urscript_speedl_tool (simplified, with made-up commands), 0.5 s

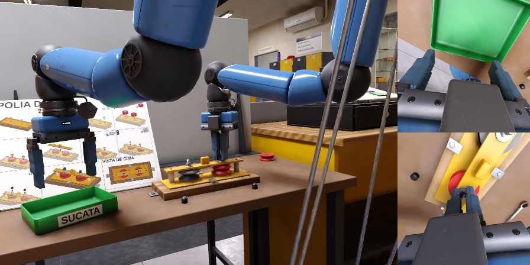R 54 164 816, 0 100 0, -90 0 44, 12. L -278 143 585, 0 100 0, 68 0 73, 94. Base. Camera 245, -1 12 99, 100 5 0

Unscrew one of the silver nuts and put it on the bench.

right: speedl(in_tool([0.000, 0.001, -0.001, 0.02, 0.01, -1.76]), a=5)
right: rq_move(181)
left: speedl(in_tool([0.000, 0.000, 0.000, 0.00, 0.00, 0.00]), a=5)
left: rq_move(0)
set_base([0.000, 0.000, 0.000])
